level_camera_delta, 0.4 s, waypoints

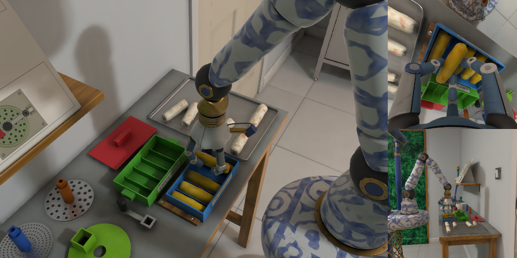R 33 687 550, -1 100 -1, -53 -1 -85, 32, tips 0 -25 146, 21 12 146, -19 12 146. Base. Camera 754, -1 72 70, 100 1 0

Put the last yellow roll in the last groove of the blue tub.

R501508500500500500485t500504499i499498499m501496499 B500500500
